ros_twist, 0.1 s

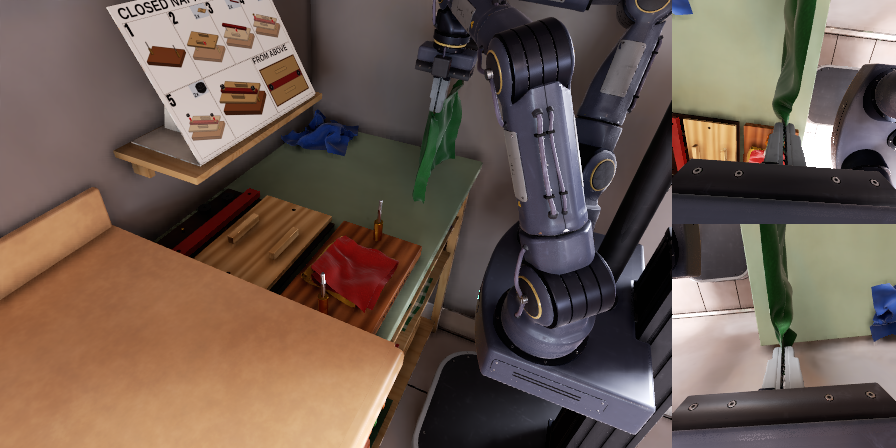R 369 -349 297, 6 -7 -100, 100 0 6, 2. L 375 -122 298, 6 0 -100, -100 -1 -6, 2. Base. Camera 161 797 680, 35 -71 -61, -89 -45 1

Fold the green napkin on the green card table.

right_twist: {linear: {x: 0.000, y: -0.001, z: -0.114}, angular: {x: 0.00, y: 0.08, z: -0.01}}
right_gripper: {position: 0.001}
left_twist: {linear: {x: 0.001, y: 0.000, z: -0.108}, angular: {x: 0.01, y: 0.05, z: -0.03}}
left_gripper: {position: 0.001}
cmd_vel: {linear: {x: 0.000, y: 0.000}, angular: {z: 0.00}}
